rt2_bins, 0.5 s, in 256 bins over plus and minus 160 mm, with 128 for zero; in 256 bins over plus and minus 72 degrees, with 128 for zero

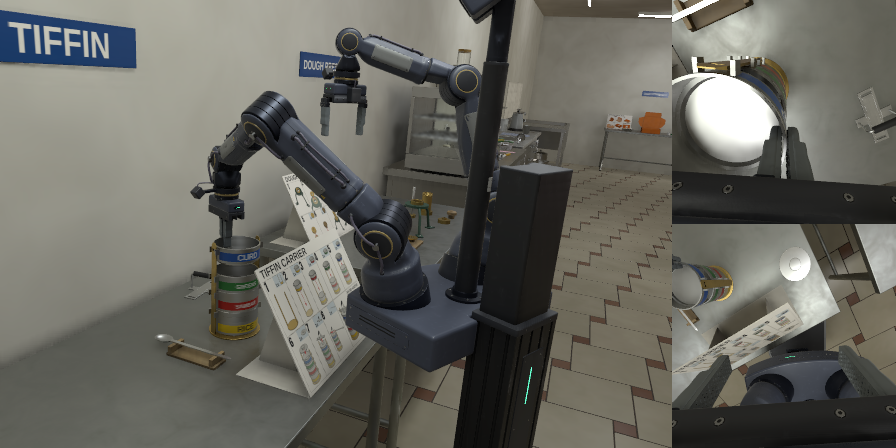R 371 68 538, 0 0 -100, 0 -100 0, 110. L 511 333 230, 0 0 -100, 100 -1 0, 4. Base. Camera -731 1037 684, 72 -64 -26, -64 -76 7

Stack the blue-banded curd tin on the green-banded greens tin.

0 128 128 128 128 128 128 0 128 128 104 128 128 128 255 128 128 128
